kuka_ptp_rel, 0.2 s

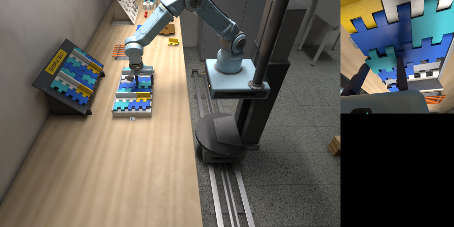R joints -32 43 -10 90 -6 56 92, 575 243 68, 0 0 -100, 100 1 0, 64. Torso joints 485. Base. Camera 407 1194 738, 1 -73 -68, -100 0 -1

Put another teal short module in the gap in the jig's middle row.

PTP_REL {A1 0.07, A2 0.25, A3 0.03, A4 -0.04, A5 0.13, A6 -0.27, A7 -0.01}
GRIP(58.4)
